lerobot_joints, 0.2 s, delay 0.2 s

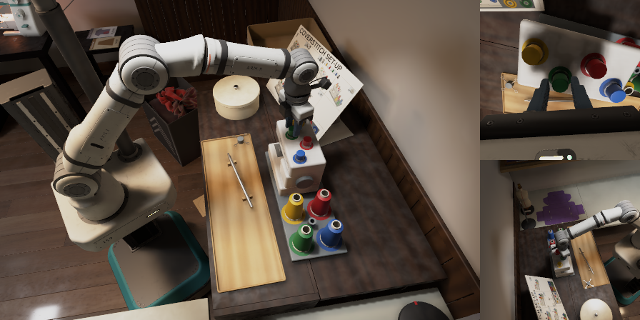R joints -69 38 71 0 71 -12, 285 597 1092, 0 0 -100, 99 -16 0, 33. Torso joints 537. Base. Camera 721 135 1762, -52 31 -80, 57 82 -5
{"j1.pos": -69.3, "j2.pos": 37.9, "j3.pos": 71.1, "j4.pos": 0.2, "j5.pos": 70.8, "j6.pos": -11.8, "grip.pos": 30, "t1.pos": 537.3, "forward.pos": 0.0, "left.pos": 0.0, "turn_left.pos": 0.0}

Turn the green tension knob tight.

{"j1.pos": -69.2, "j2.pos": 38.0, "j3.pos": 70.9, "j4.pos": 0.3, "j5.pos": 71.1, "j6.pos": -63.6, "grip.pos": 30, "t1.pos": 537.3, "forward.pos": 0.1, "left.pos": 0.0, "turn_left.pos": 0.0}
